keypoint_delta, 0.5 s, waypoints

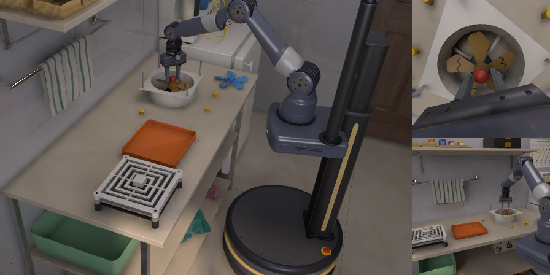R -84 995 1833, 0 100 -1, -84 -1 -55, 42. Base. Camera 1087, 4 58 81, 100 -7 0

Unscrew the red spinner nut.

R500500499502499437499500569 B500500500
